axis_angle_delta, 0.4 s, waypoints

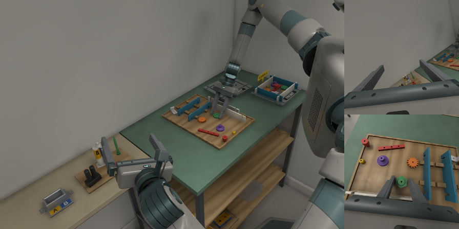R 448 -444 28, 29 41 -87, 81 -59 0, 50. L 651 225 413, 57 -82 -7, -79 -53 -30, 128. Base. Camera 375 741 901, 21 -78 -59, -98 -20 -9

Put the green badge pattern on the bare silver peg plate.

right position: 0.0 0.1 0.0; rotation: -0.61 -0.79 0.02 0.2; gripper: 3.3
left position: 0.0 0.0 0.0; rotation: -0.32 -0.95 0.07 0.1
base: 0.0 0.0 0.0
